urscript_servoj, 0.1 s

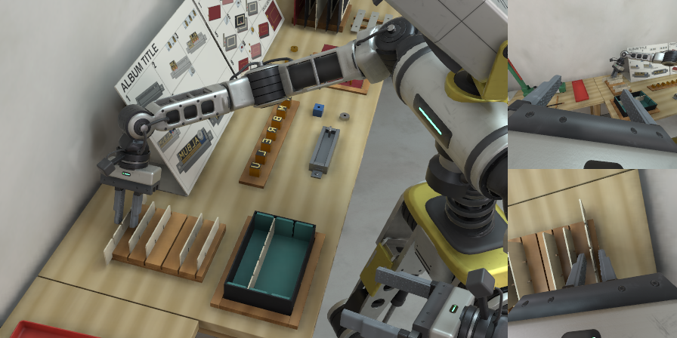R joints 54 31 -44 56 -111 73 -46, 606 -246 45, 24 34 -91, 82 -57 0, 24. L joints 6 29 47 132 -78 88 -40, 356 286 357, 67 -73 -14, -74 -62 -28, 110. Torso joints 451. Base. Camera 687 748 1051, -25 -71 -66, -95 31 4
servoj([0.9430, 0.5341, -0.7727, 0.9699, -1.9448, 1.2817, -0.8013]) # right
rq_move(200) # right
servoj([0.1022, 0.5086, 0.8276, 2.3103, -1.3690, 1.5326, -0.6992]) # left
rq_move(0) # left
set_torso([0.451])
set_base([0.000, 0.000, 0.0000])

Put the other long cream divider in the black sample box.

servoj([0.9430, 0.5343, -0.7727, 0.9707, -1.9449, 1.2819, -0.8007]) # right
rq_move(255) # right
